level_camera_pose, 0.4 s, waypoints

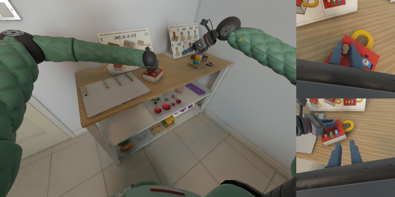R 223 209 629, -61 63 49, 62 0 78, 20. L 20 344 706, 8 61 79, 99 0 -11, 19. Base. Camera 410, 0 69 73, 100 0 0
R556552407439563549562500578020 L505586426508561579599500489019 B500500500

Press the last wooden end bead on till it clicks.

R556552407439563548562500578020 L505587426508562578599500490030
